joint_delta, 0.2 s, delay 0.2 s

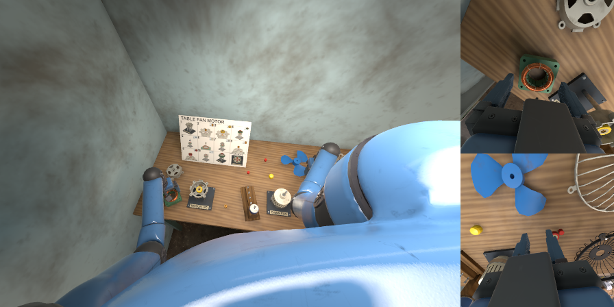R joints 57 15 75 0 -90 -32, 324 -590 908, 0 0 -100, -42 -91 0, 36. L joints -5 11 76 0 -86 11, 496 180 878, 0 0 -100, 10 -99 0, 94. Torso joints 845. Base. Camera 95 -25 1757, 50 -19 -84, -35 -94 0

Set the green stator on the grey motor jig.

R500500499500500500500 L499512422500568499500 B500500500
